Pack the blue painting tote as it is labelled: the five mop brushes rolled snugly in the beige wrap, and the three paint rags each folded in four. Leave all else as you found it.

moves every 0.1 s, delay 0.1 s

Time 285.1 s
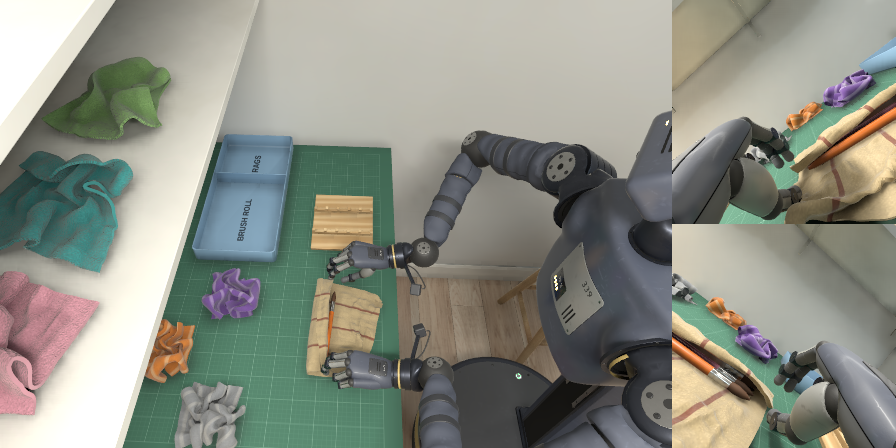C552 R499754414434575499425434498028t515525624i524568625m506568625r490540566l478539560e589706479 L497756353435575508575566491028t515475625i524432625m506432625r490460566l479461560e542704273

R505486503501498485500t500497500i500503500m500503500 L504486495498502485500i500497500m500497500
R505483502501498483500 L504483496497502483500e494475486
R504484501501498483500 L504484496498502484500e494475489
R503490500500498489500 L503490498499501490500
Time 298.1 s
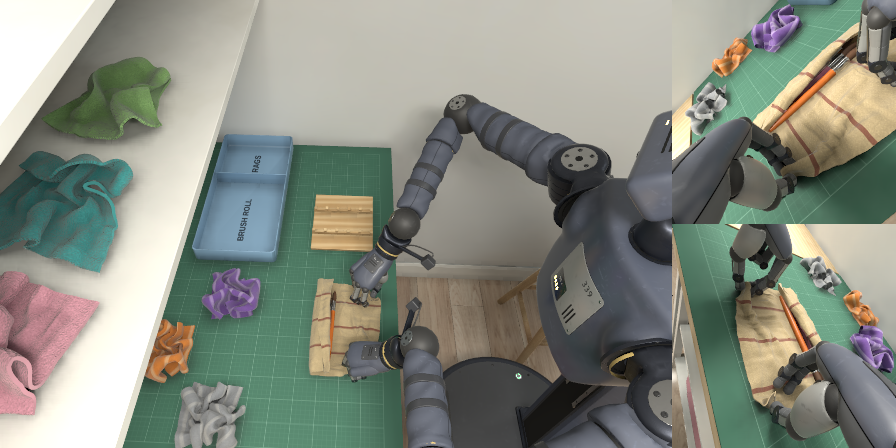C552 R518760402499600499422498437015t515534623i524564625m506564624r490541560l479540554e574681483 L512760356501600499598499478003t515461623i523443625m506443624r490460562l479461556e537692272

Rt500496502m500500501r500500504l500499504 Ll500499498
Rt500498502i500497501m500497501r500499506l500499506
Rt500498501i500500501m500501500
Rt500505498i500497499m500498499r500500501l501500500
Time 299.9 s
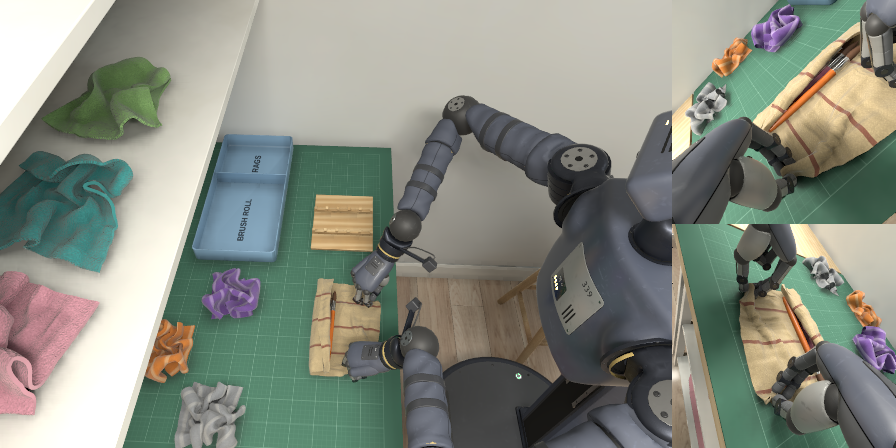C552 R518760401500600500422500437000t516542622i523557624m506558624r490542556l478542551e573681482 L512760356501600499598499478003t515461623i523443625m506443624r490459560l479460554e537692272

Lt501497499i500502499m500502499
Lr499499499l500500499
Rt500499501 Lr499499498l500499499
Rr500500501l501500501
Ll500499499
hold
R500499500t500501500l500499500
L500499500
R500498500 L500498500
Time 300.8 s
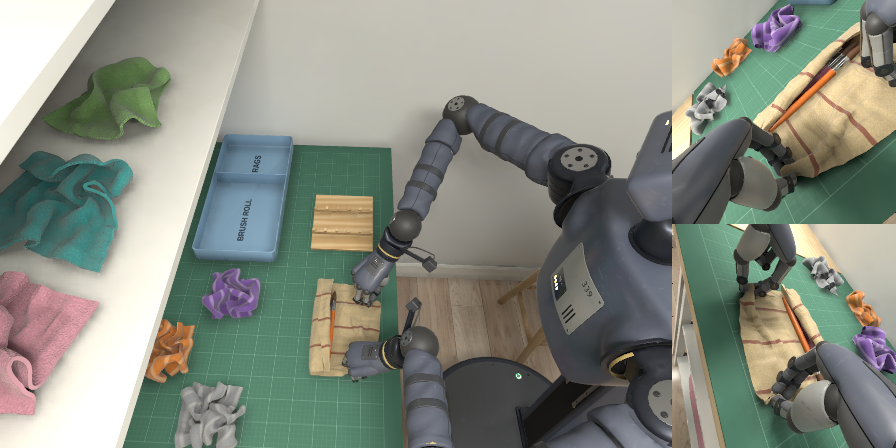C552 R518760401500600500422500437000t516542622i523557624m506558624r490543557l478542552e573681482 L512760356501600499598499478002t515460623i524443625m507443624r490458558l478458552e537692272

R500498500i500499500m500499500 L500498500
R500498500 L500498500
R500497500 L500497500
R500497501501501500500 L500497499
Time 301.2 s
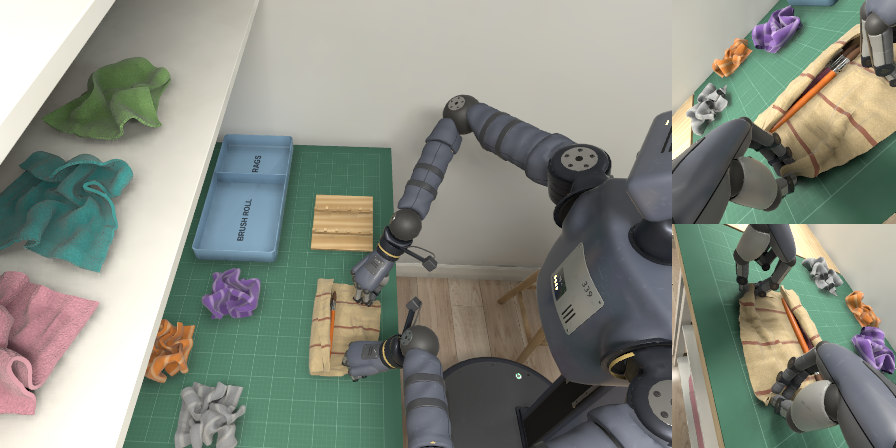C552 R518759401500600500422500437000t516542622i523556624m506557624r490543557l478541552e573681482 L512759356501600499598498478001t515460623i524443625m507444624r490458558l478458552e537692272

R500496502501503500500 L499496499
R501495503500504500500 L499495499
R501494504499505500500t500501500 L499494499
R500494504500506500500 L499494499
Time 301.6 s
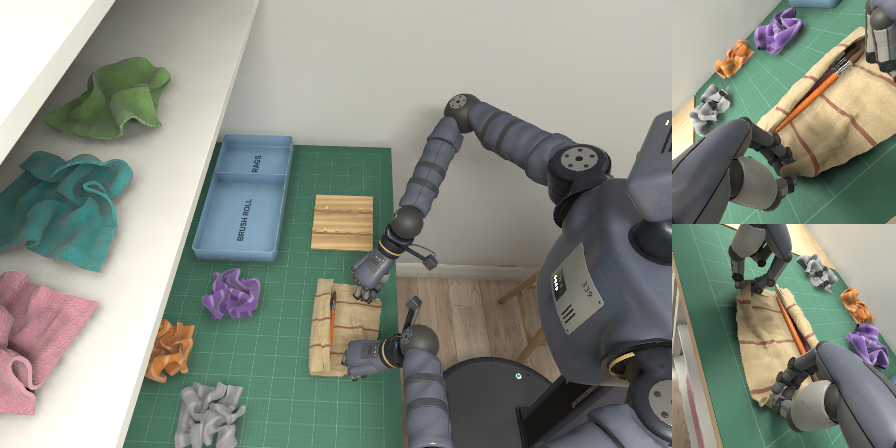C552 R519757402500600500420500440000t516542622i523556624m506557624r490543557l478541552e574680483 L512757356501600500598498478001t515460623i524443625m507444624r490458558l478458552e537691271

R500494504500506500500 L499494499
R501494503500505500500i500499500 L499495499
R501494503500505500500m500499500 L498495499
R500494504500505500500 L499495499
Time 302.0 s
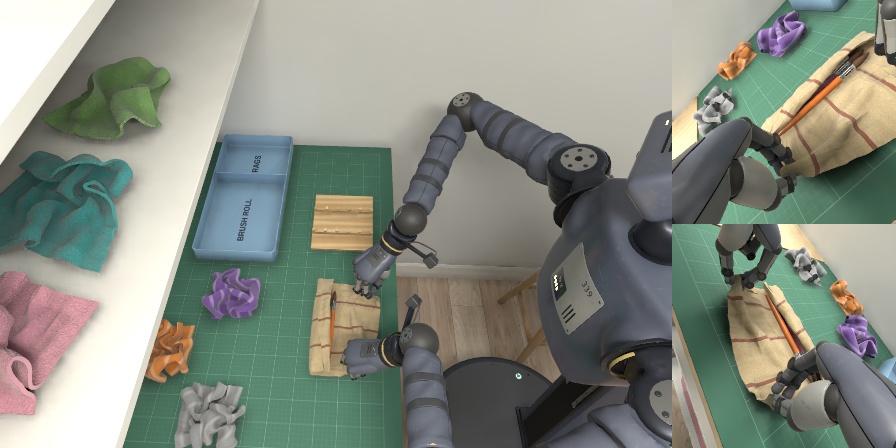C552 R519754404500600500415500447000t516543623i523556624m506557624r490543557l478541552e576680484 L511755355501600499598499478001t515460623i524443625m507444624r490458558l478458552e536690270

R500496503500503500500 L499496500
Rt500501500i500499500
hold
hold
R498497500501502499500t500502499m500499500 L498498499500500499500
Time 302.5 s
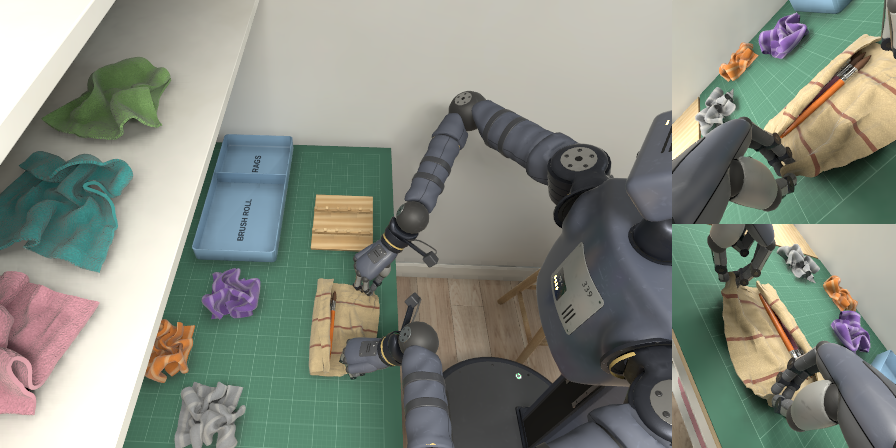C552 R519753405500600500413500451000t516543623i523555625m506556624r490543557l478541552e577680485 L511753355501600499598498478001t515460623i524443625m507444624r490458558l478458552e536689270

R496494501501503498500i500498499 L497495499
R494493501501504498500 L495494499500500498500
R495494502501504498500i500498500 L495494500499500498500
R495493502501504498500t500501500 L495494500499500498500
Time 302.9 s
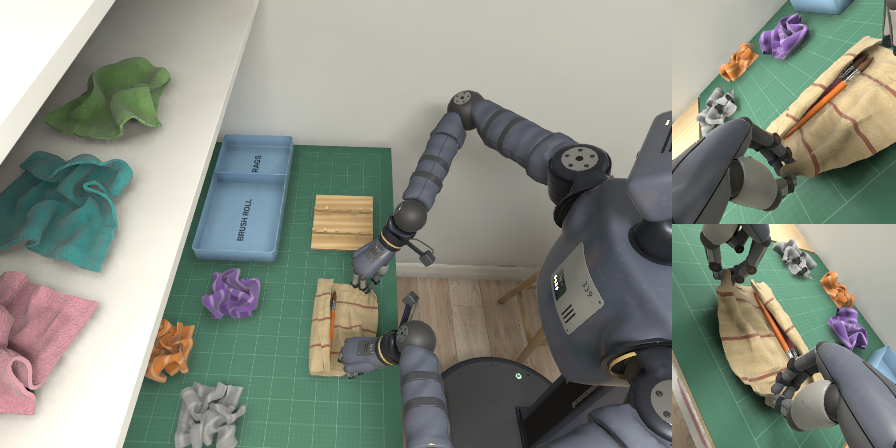C552 R517751405502600501411502454000t516543622i523555624m506555624r490543557l478541552e576679484 L509752355503600499597497478001t515460623i524443625m507444624r490458558l478458552e536688270

R495493502501504498500 L496494500500500498500e497491501
R495493502501503498500 L495494499500500498500e498492500
R495494502501503498500t499494502i500502501m500501502r500498505l501498505 L495495499e499496500
R494494502501504498500 L496495499499500498500e499497500
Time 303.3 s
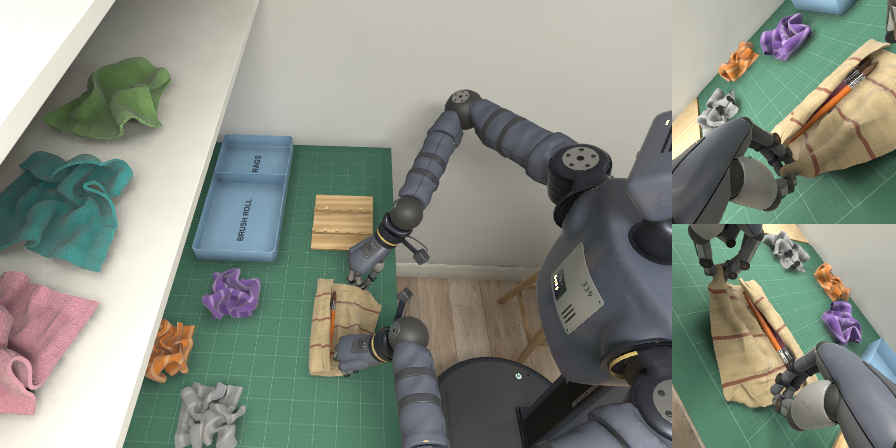C552 R515748406505600502409506459000t515543623i523554625m506555624r490543557l478541552e574678483 L507749355506600499597494478001t515460623i524443625m507444624r490458558l478458552e535685270

R495494502501504498500 L496494499e498494500
R497496501r500500502 L497496500500500499500
Rr500500502l500500502
hold
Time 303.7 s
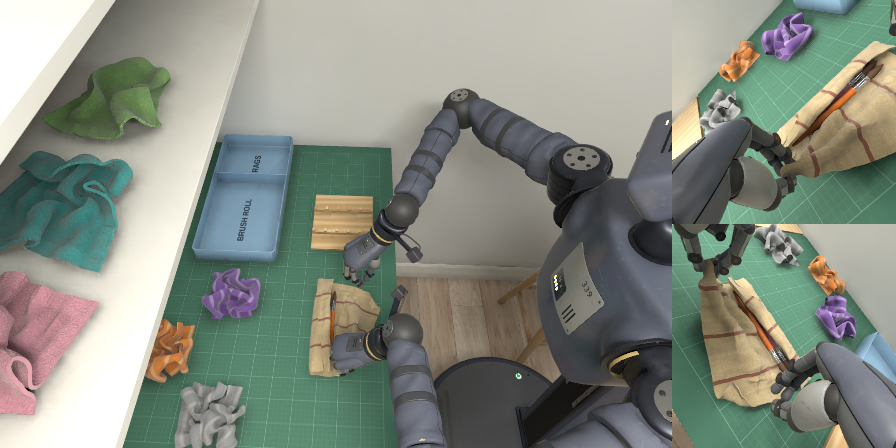C552 R513746407508600503407508464003t514538624i523556626m506556626r490541562l479539556e573677483 L506747355508600498597491478001t515460623i524443625m507444624r490458558l478458552e534683270

Rr500500502
R500500499t501497500i500502500m500502500r500500502l500500502
R502501497500498501500
R504503494499496502500t500497500i500503500m500504500r500500502
R506504493499495502500t500497500i500504500m500504500r500499501e500499500
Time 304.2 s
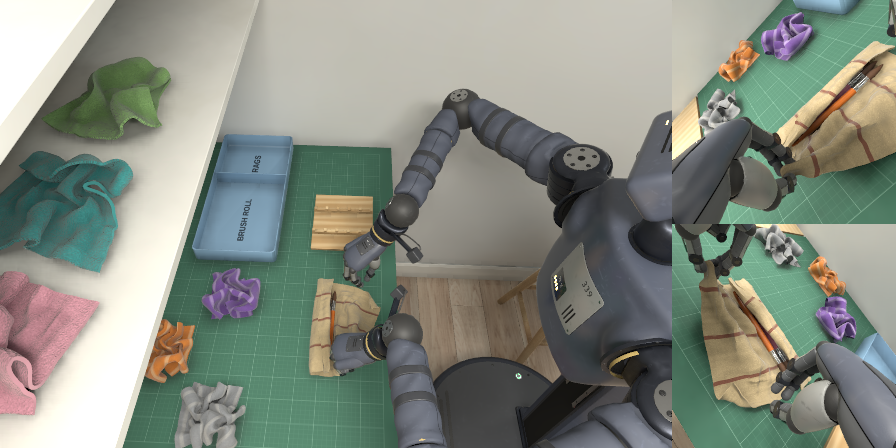C552 R513746407507600503408508463006t515536624i523557626m506557626r490541565l478539559e572677482 L506747355508600498597491478001t515460623i524443625m507444624r490458558l478458552e534683270

R506504494499495502500t500497500
R505503493499495502500t500496500i500504500m500504500
R505504493499495502500
R505504493498495502500t500495500i500505500m500505500
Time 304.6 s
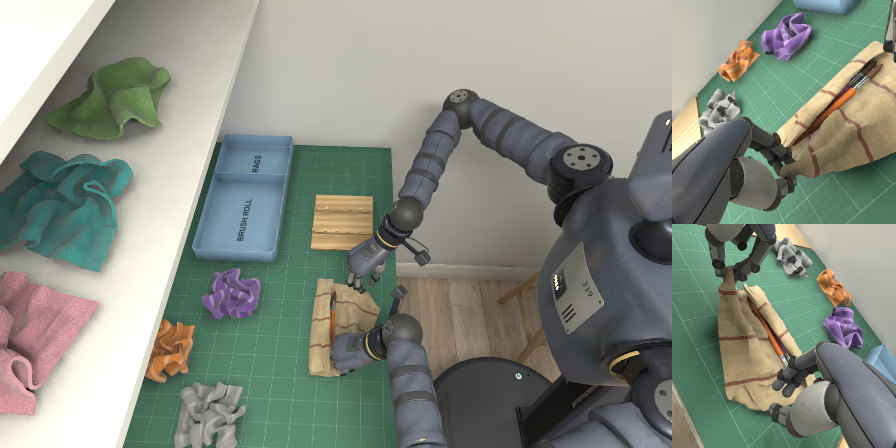C552 R516748404504600502410504456014t515532624i523561626m506561625r490540566l478539560e573677483 L506747355508600498597491478001t515460623i524443625m507444624r490458558l478458552e534683270

R506504493498495502500t500497500i500503500m500503500
R505504493499495502500t500495500i500505500m500505500
R505504493499495502500t500497500i500503500m500503500
R505504493499495502500t500494500i500505500m500505500
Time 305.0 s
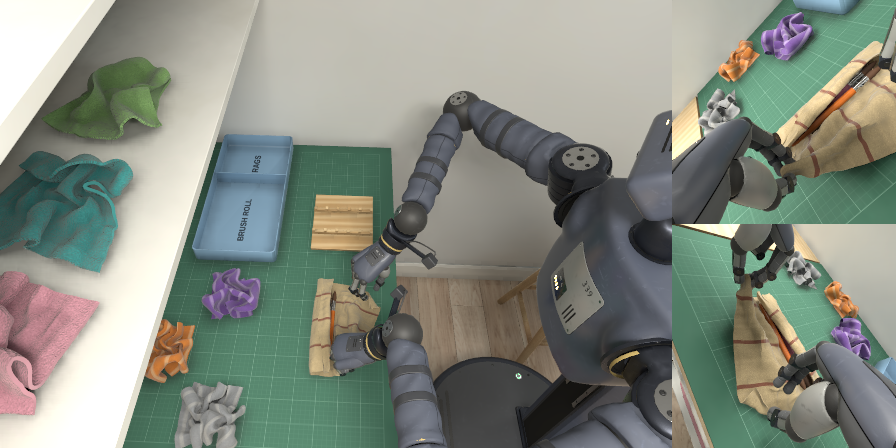C552 R518749400501600500414501449023t515528624i523566626m506566625r490540566l478539560e573679483 L506747355508600498597491478001t515460623i524443625m507444624r490458558l478458552e534683270

R505504494499495502500t500497500i500503500m500502500
R504505495499496502500t500496500i500504500m500504500
R503507497499498502500
R501509498499499501500
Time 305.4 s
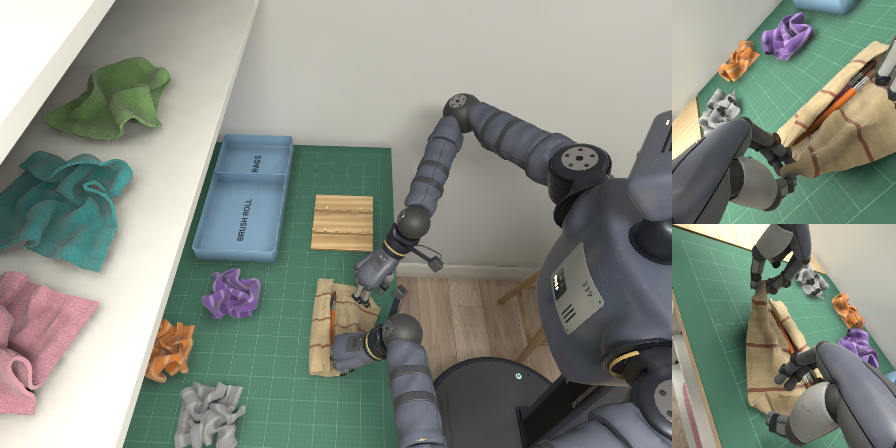C552 R519751398498600499418497443032t515523624i523570626m506570626r490540566l478539560e574680482 L506747355508600498597491478001t515460623i524443625m507444624r490458558l478458552e534683270

R500510499
R500510500
R500510500
R500508500
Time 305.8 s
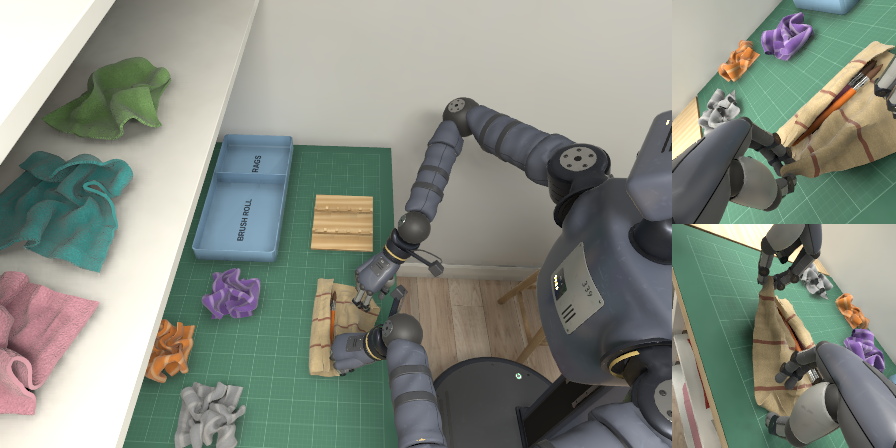C552 R520756397497600498418496442035t515522624i523572626m506572626r490540566l478539560e574683482 L506747355508600498597491478001t515460623i524443625m507444624r490458558l478458552e534683270

R500506500
R500504500
R500503500
R500502500
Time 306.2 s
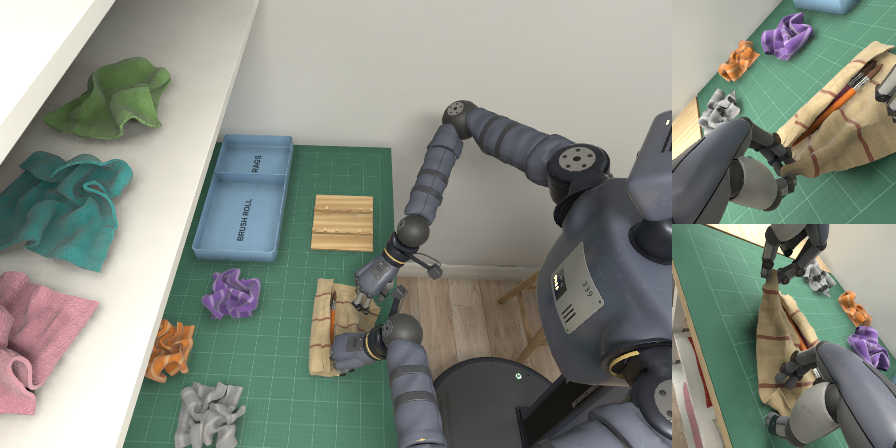C552 R520759397497600498418496442035t515522624i523572626m506573626r490540566l478539560e574684481 L506747355508600498597491478001t515460623i524443625m507444624r490458558l478458552e534683270

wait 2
Rt500501500i500499500m500499500
R501500500t501506499i500496499m500497499l501500499
Rt500504500i500496500m500496500l501500500
Rt500503500i500498500m500499500
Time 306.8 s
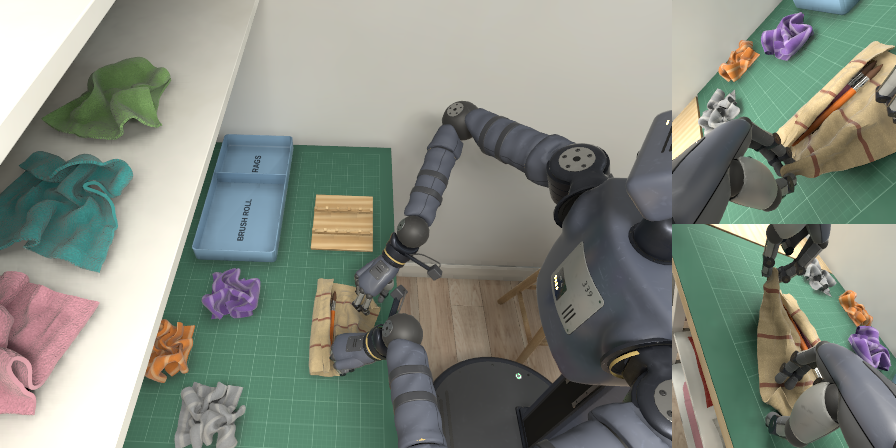C552 R520759397497600498418496442033t515523624i523571626m506572625r490540566l478539559e574685481 L506747355508600498597491478001t515460623i524443625m507444624r490458558l478458552e534683270

R501500500t500506499i500497499m500497499r500501498l500500499
Rt500501500i500499500m500499500r499500500l500500501
Rt501505499i500496499m500496499r500500499l500500499
Rt500499500i500501500m500501500r500500501l500500501
Rt500504499i500498499m500498499r500500499l500500499
R501500501t500498501i500502501m500501501r500500501l500500501
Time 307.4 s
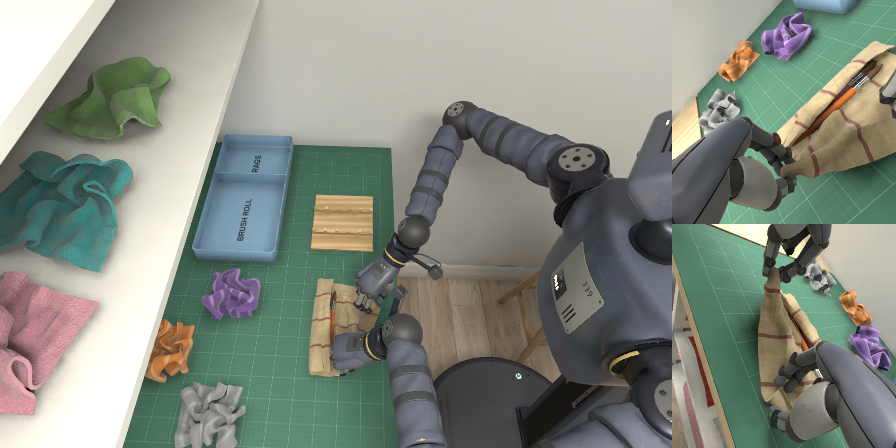C552 R520759397497600498418496442022t515529623i523566625m506567624r490540565l479539559e574685481 L506747355508600498597491478001t515460623i524443625m507444624r490458558l478458552e534683270

Rt500503500i500498500m500497500r500500499l500500499
Rt501508498i500496499m500496499r500500497l501500498
Rt500499500i500498500m500498500r500500501l501500500
Rt500501500r500500501l500500501
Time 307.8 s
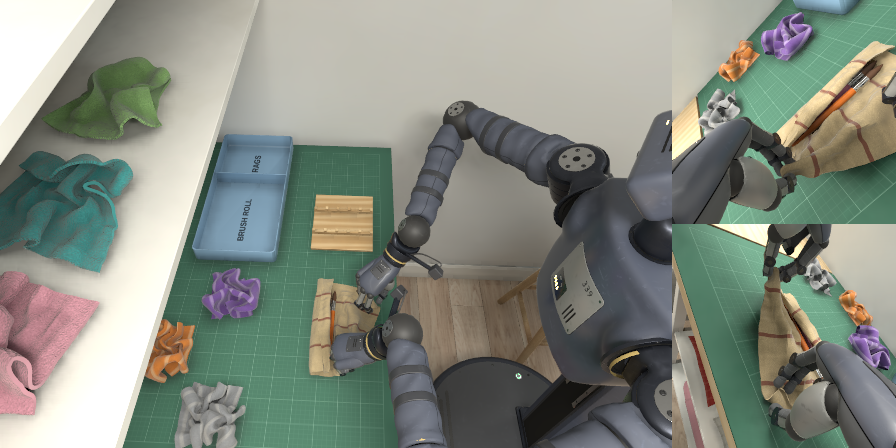C552 R520759398497600498418496442015t516534623i523564624m506564624r490540564l479539558e574685482 L506747355508600498597491478001t515460623i524443625m507444624r490458558l478458552e534683270

Rt499497502i500501501m500499501r500500502l500500502
Rt500499500m500500501
Rt500505499i500497499m500496499r500500499l500500499
Rt500501500i500499500m500499500r500500501l501500500
Rt500506499i500497500m500497499r500500499l500500499
Rt501509497i499496499m500496498r500500497l501500497
Rt500499500i500501500m500499500r500500501l500500501
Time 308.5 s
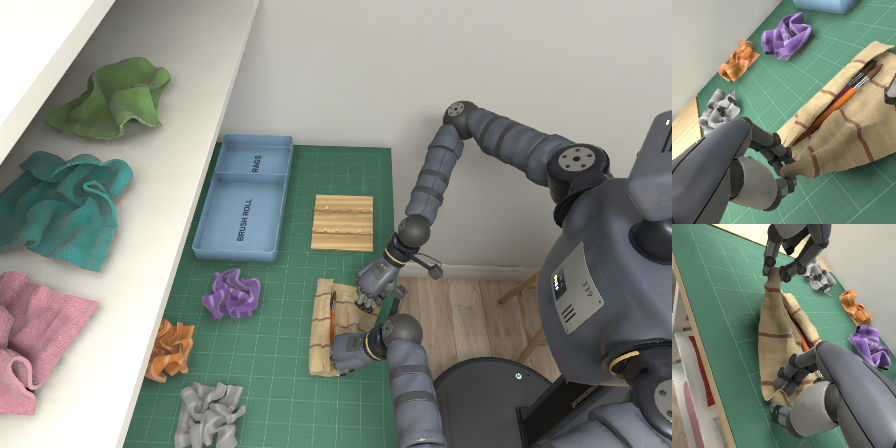C552 R520759398497600498418496442012t515535623i523563625m506562625r490540565l479539559e574685482 L506747355508600498597491478001t515460623i524443625m507444624r490458558l478458552e534683270

Rt500501500i500499500m500498500r500501500l500501500
Rt500503500i500498500m500498500r500501498l500501498
Rr500500497l501500497
Rt500503499r500500497l501500497
Rm500499500r500500497l501501498
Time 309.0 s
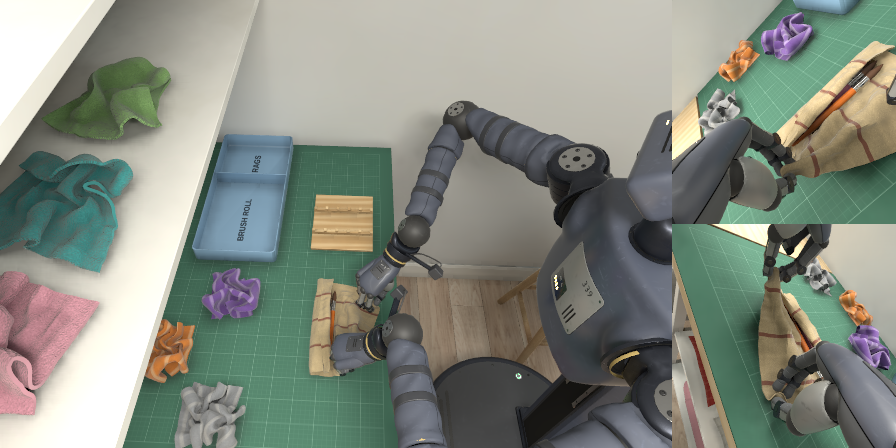C552 R520759398497600498418496442003t516541622i523560624m506558624r490541563l479540556e574685482 L506747355508600498597491478001t515460623i524443625m507444624r490458558l478458552e534683270

Rt500498501l500500498
Rt500496502i500501501m500501501r500501497l500501498
R500500500501500499500r499501499
R500501500501500498500r499501501l500500501
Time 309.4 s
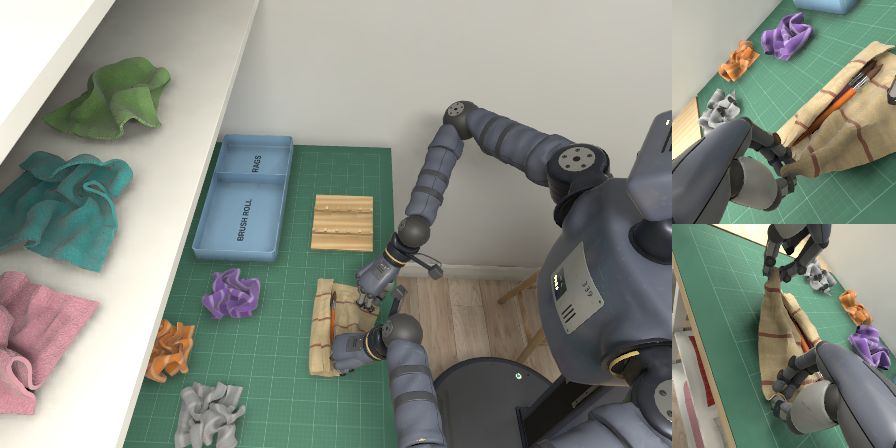C552 R520759398497600498418496442005t516539623i523560625m506558624r490541559l479540554e574685482 L506747355508600498597491478001t515460623i524443625m507444624r490458558l478458552e534683270

R500501500501500498500r500500502
R500501500501500498500r500500503l500499503
R500500500501500499500t499499501i501500500
Rr500499502
